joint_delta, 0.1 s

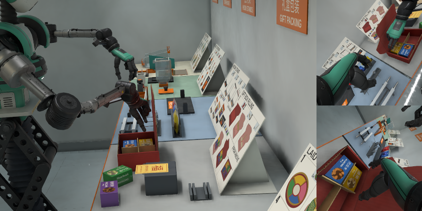R joints 43 25 -62 93 54 -52 -41, 479 36 133, 37 -2 -93, 4 100 0, 96, tips 15 -9 124, 24 102 125, 7 102 126, -10 40 66, -21 39 59. L joints 31 87 -33 123 83 -52 6, 418 281 293, -1 -1 -100, -87 50 0, 45, tips 15 -17 125, 24 -77 126, 7 -77 126, -10 -41 66, -21 -39 59. Torso joints 405. Base. Camera 426 -1728 697, 6 96 -26, 99 -8 -6

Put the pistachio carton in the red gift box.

R469556516598441479595501t500500500i500500500m500500500r500500500l500500500 L500500500501499500501499t500500500r500500500l500500500 B500500500
